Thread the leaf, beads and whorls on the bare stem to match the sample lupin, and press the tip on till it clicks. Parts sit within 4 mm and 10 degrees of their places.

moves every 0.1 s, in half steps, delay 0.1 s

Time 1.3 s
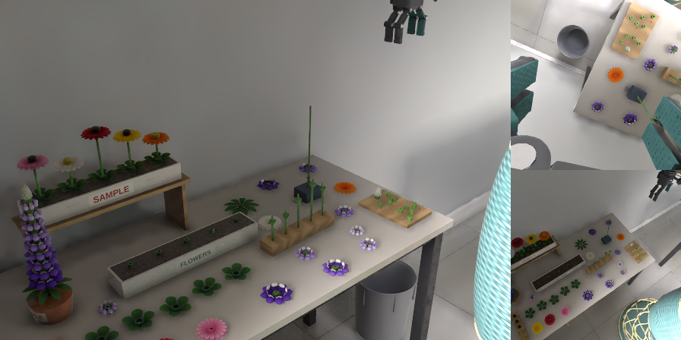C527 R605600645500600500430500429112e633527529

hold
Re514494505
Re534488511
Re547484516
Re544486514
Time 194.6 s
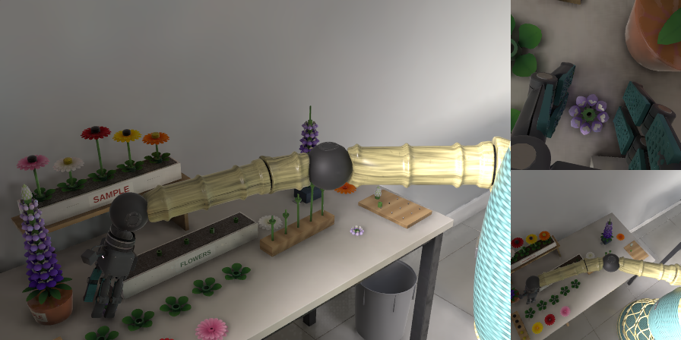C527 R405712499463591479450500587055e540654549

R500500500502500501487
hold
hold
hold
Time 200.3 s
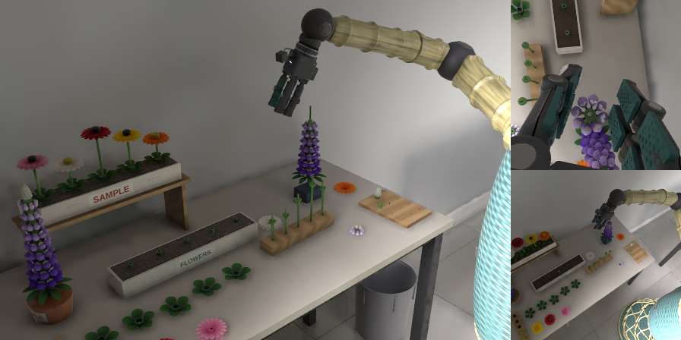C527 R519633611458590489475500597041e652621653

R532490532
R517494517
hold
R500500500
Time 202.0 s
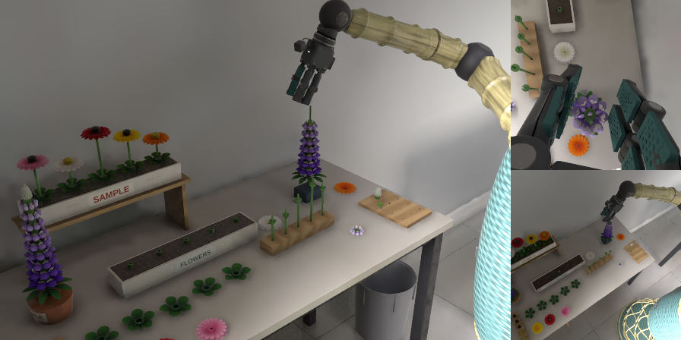C527 R530632623459591490475500597041e663623654

R521510519500500500500
R512510511
R505510503
R502506501
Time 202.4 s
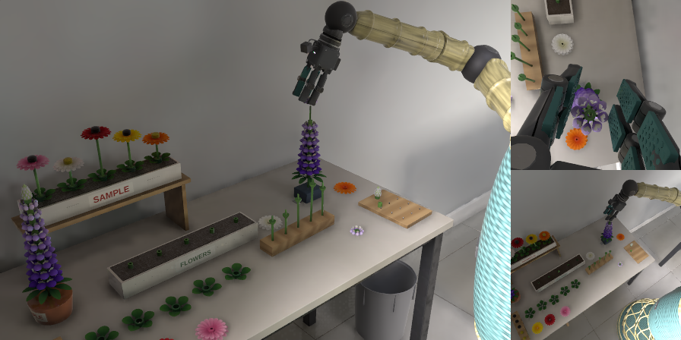C527 R533635626459591489475500597041e667624655

hold
hold
hold
R500502500
R501504503
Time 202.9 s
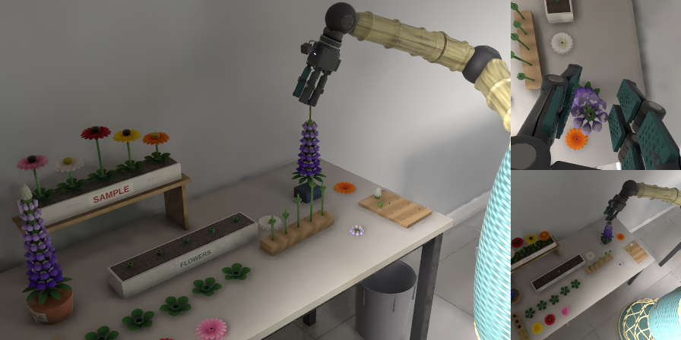C527 R534635627459591490475500597041e667625655

R501504503
R500502500
R499502497
R499504497
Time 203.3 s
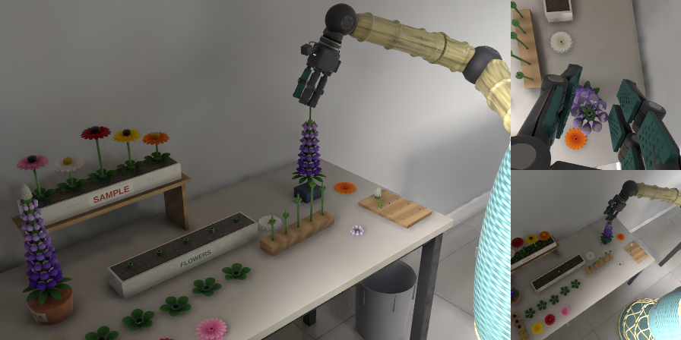C527 R534636627459591490475500597041e668625655

R498506499
R498506499
R499504497
hold
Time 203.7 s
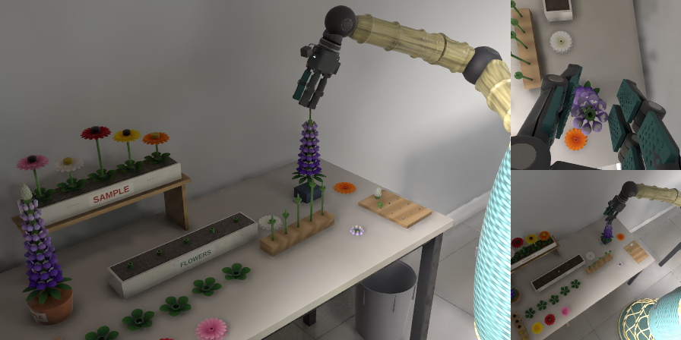C527 R534637627459591490475500597041e668625655

hold
R500504500
R500510500e499512502
R501520498
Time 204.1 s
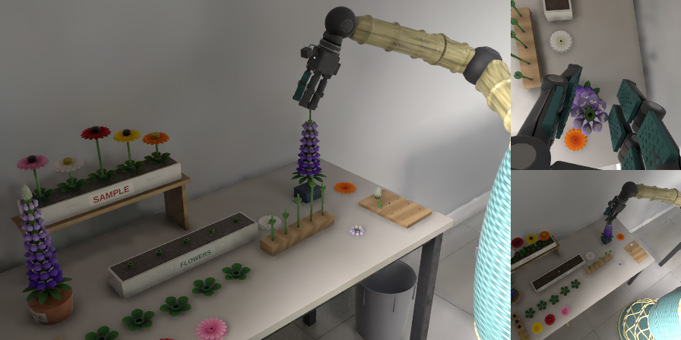C527 R534638627459591490475500597041e668626655

R499530497
R499530497
R499528497
R501522498
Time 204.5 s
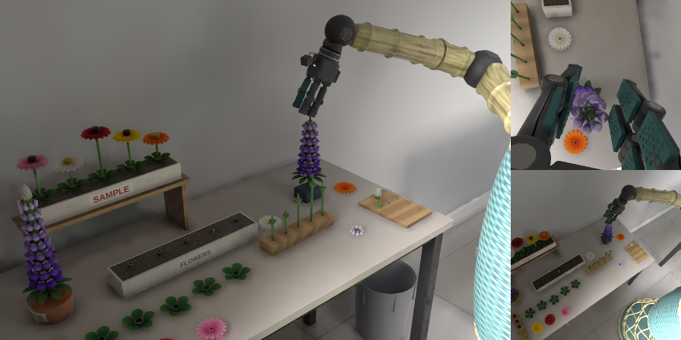C527 R534645627459591490475500597041e669629655

R501512498500500500513
R501504498
hold
hold
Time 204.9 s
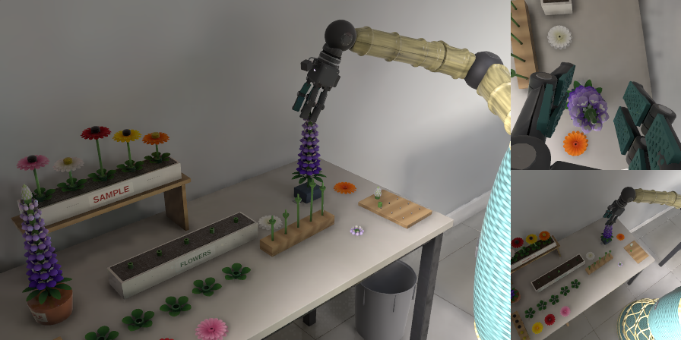C527 R534647627459591490475500597055e670629655

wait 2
R504494501
R510490502
R528484505
R545478509
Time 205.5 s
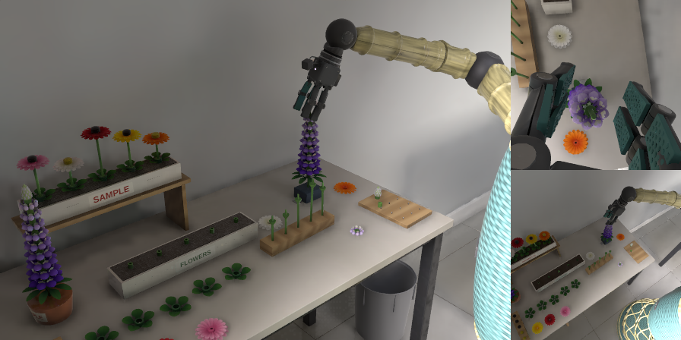C527 R536645628459591490475500597054e673629655

R565476511
R578482510499498502472
R579500501498494506500
R575520491497492508500
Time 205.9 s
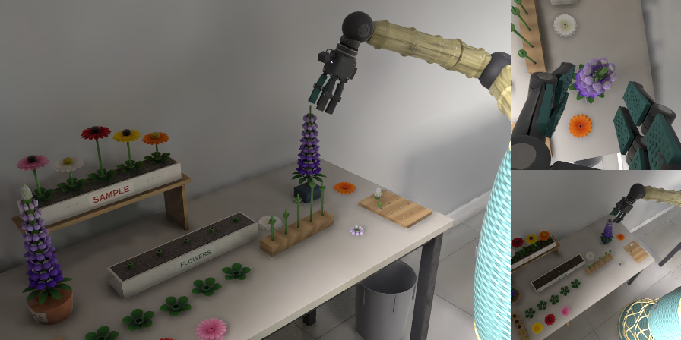C527 R550641630458590489474500597048e688632654

R568544479496490509500
R559562468495488511500
R551574462495488511500
R546578459494488513500
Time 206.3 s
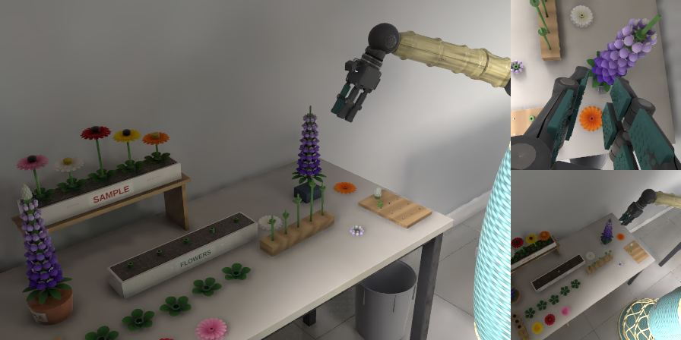C527 R564652625452586483467500594026e707640650

R544580458494488513500
R547578457494488513500
R546580459494488513500
R546580459494488513500
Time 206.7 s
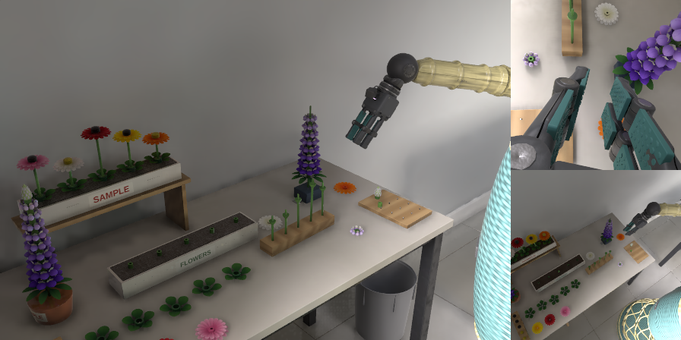C527 R574670616445580475459500591026e725646644

R546580459494486513500
R545578460495488511500e563510466
R538574466494490508500e550504469
R532568471494492508500e538504473
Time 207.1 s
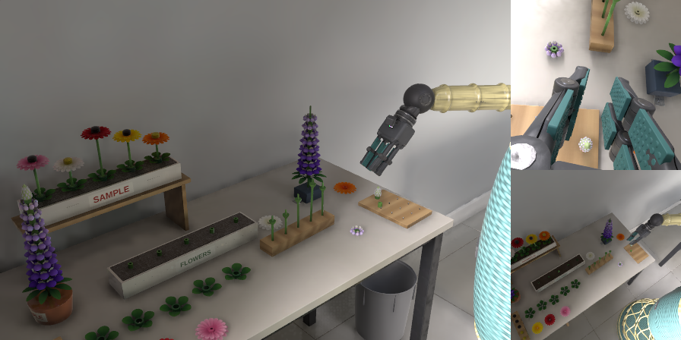C527 R584688608441574467451500587026e738649636

R521556480497494505500e526502484
R512542489498496503500
R505528496
R501516498
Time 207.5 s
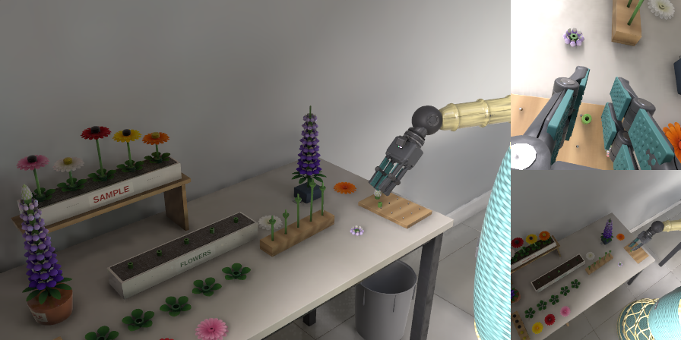C527 R588699604440570462447500585026e742649634

hold
hold
hold
R497504501501500498492
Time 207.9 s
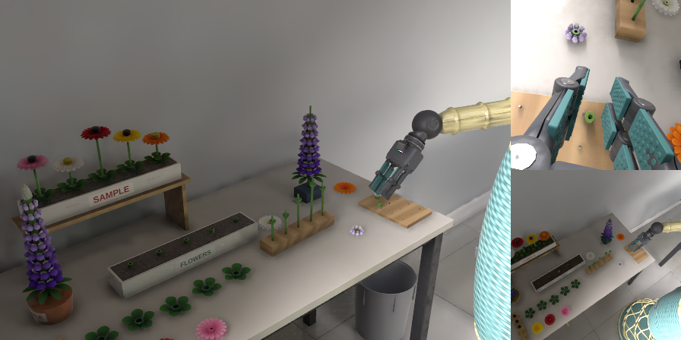C527 R588700604440570462447500585026e742649634

R497510501
R497518501500500500500
R499522502
R499522502
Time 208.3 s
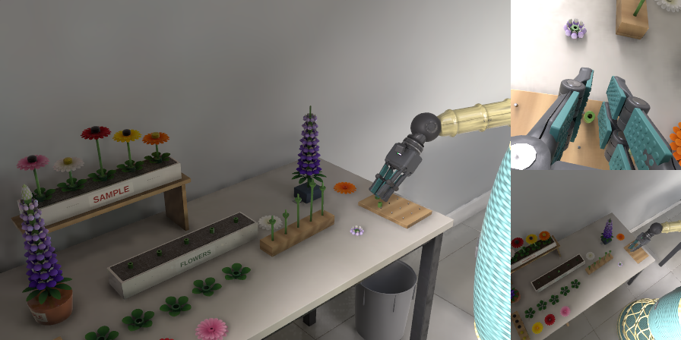C527 R588704604440571463447500585018e741649635

R497522501
R497514501
R500508500
hold
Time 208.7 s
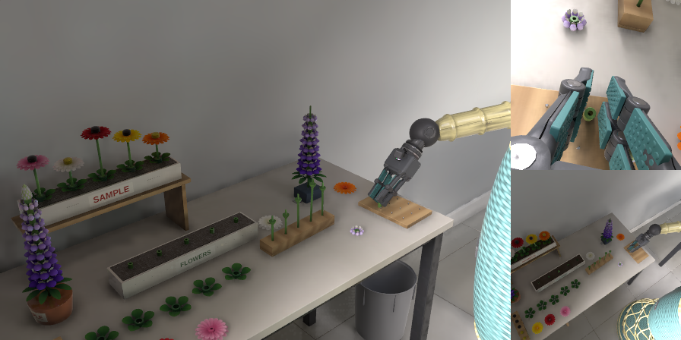C527 R587707605440571463447500585018e740649635

hold
R498498499500500500491
hold
hold
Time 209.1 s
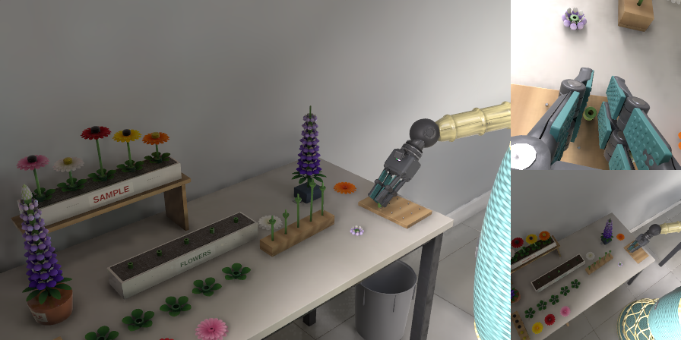C527 R587707605440571463447500585012e740649635

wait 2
R499500497500500500497
R499500497500500500497
R500500500500500500497
R500500500500500500497
R500498500500500500497
R498492499500500500497
R498482499500500500497
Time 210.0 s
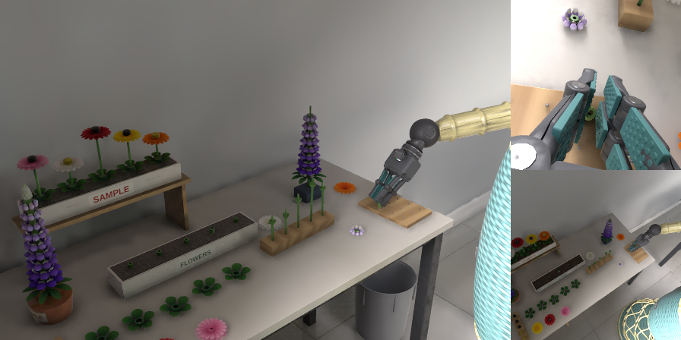C527 R587707605440570462447500585012e740649635

R492462502500500500497
R483444507500502500497
R471428514500502500497
R461416517500504500500
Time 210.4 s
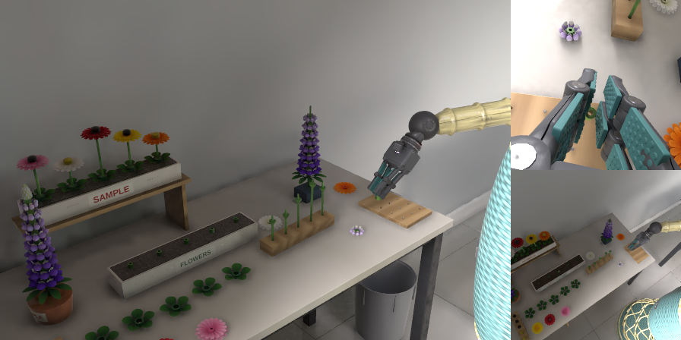C527 R585698606440571463448500585012e738649636

R453408519500504500497
R449406521500504500500
R448406522500504500500
R450408524502506501500
